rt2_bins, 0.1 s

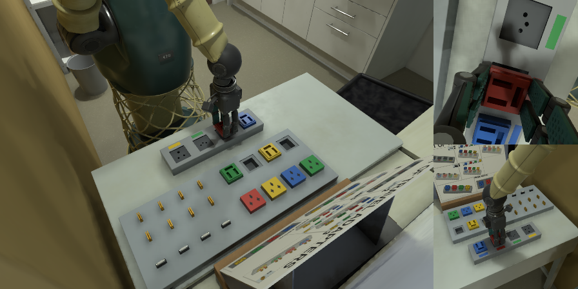R 563 14 73, -1 0 -100, -100 4 1, 50. Camera 1062 -315 705, -55 32 -77, 55 84 -4

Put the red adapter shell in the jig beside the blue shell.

0 128 128 126 128 128 128 164
